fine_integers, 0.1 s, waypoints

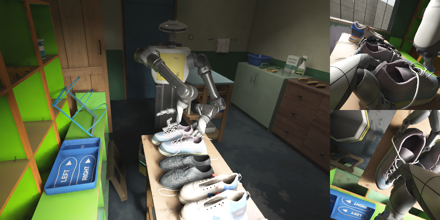R 655 -77 341, 2 -91 -41, 7 41 -91, 57, tips 10 0 134, 16 100 136, 7 47 80, -11 43 71. L 647 76 237, 7 -77 -63, -100 -7 -2, 66, tips 12 -7 134, 28 -89 135, 9 -90 135, -10 -93 131. Base. Camera 1611 -123 869, -90 6 -43, 4 100 5
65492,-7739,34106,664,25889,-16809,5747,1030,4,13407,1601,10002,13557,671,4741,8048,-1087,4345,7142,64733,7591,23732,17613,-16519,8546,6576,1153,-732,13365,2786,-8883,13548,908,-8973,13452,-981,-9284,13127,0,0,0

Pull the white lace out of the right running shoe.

65734,-8003,34168,600,25892,-16844,4247,1010,-6,13425,1683,8321,13599,711,4719,7983,-1087,4290,7106,64597,8363,21723,17723,-16452,8268,5168,1655,-5748,12164,2319,-5869,12919,601,-7067,13147,-1100,-8640,13134,-3,0,-1
